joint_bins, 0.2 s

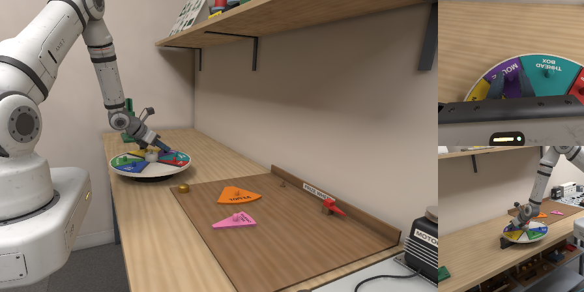R joints -68 42 117 -119 39 -23, 391 501 83, 72 32 -61, 40 -91 0, 26. Torso joints 511. Camera 315 -546 374, 27 93 -26, 96 -27 3

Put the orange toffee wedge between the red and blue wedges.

132 118 134 132 126 122 70 128
